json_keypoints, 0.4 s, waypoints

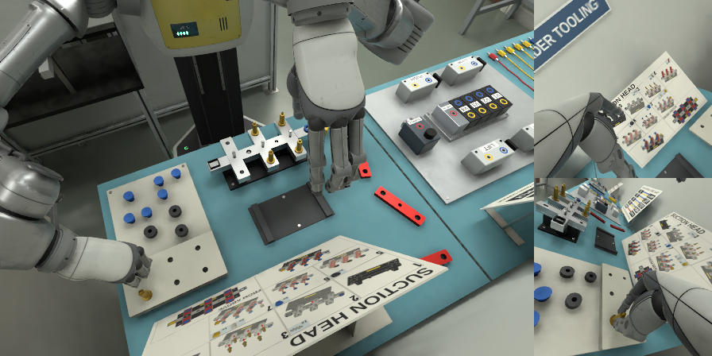R 705 -232 50, 0 0 -100, 34 94 0, 0, tips 17 38 134, 17 61 134, 7 48 72, -11 44 63. L 694 91 326, 0 0 -100, -100 0 0, 104, tips 9 10 133, 25 -112 135, 7 -113 135, -11 -113 131. Base. Camera 911 -21 642, -50 13 -86, 25 97 0
{"right": {"points": [704.6, -232.1, 170.5, 701.5, -241.8, 50.5, 708.3, -223.0, 50.4], "thumb": [16.6, 38.2, 133.6], "index": [17.4, 60.9, 134.5], "middle": [6.8, 47.5, 72.2], "ring": [-10.7, 44.4, 63.2]}, "left": {"points": [694.2, 90.9, 446.0, 632.1, 91.1, 326.2, 755.8, 91.2, 325.9], "thumb": [8.8, 9.9, 133.1], "index": [24.9, -112.5, 134.8], "middle": [6.5, -112.5, 135.3], "ring": [-11.3, -113.2, 131.3]}, "base": [0.0, 0.0, 0.000]}

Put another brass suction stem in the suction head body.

{"right": {"points": [702.3, -230.1, 189.2, 699.2, -239.6, 69.2, 706.3, -220.8, 69.3], "thumb": [17.5, 52.1, 128.7], "index": [19.4, 48.2, 129.5], "middle": [6.8, 48.1, 68.3], "ring": [-10.7, 46.3, 60.4]}, "left": {"points": [694.2, 91.6, 446.0, 632.2, 91.7, 326.1, 755.9, 91.8, 325.9]}}
